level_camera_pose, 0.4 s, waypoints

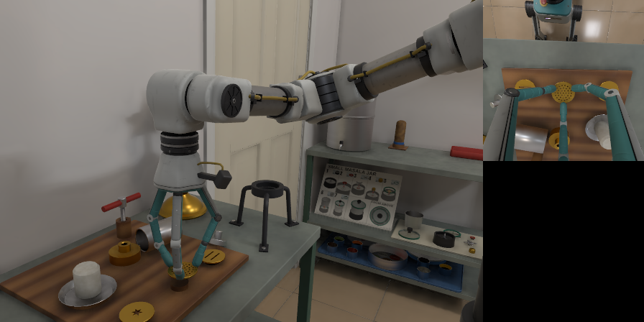R -94 350 583, 0 100 0, -86 0 -51, 38, tips 0 -25 198, 22 13 199, -23 13 199. Camera 400, 1 27 96, 100 -2 0
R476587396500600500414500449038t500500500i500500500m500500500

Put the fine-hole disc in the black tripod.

R494568422500600500414500449023t500516496i477487492m523487492
